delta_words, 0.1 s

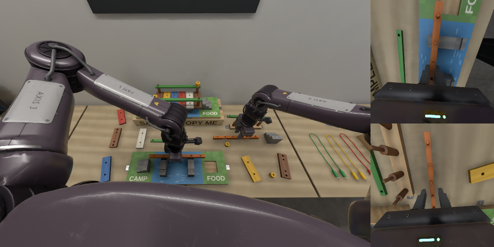R 295 608 333, 0 100 0, 2 0 -100, 31. L -39 566 196, 0 100 1, 0 1 -100, 13. Base. Head 8 56. Camera 659, 0 83 56, 100 0 0

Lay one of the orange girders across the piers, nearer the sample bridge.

R right 0 tipaway 0 L down 4 near 1 tipnear 1 close 12 B500500500
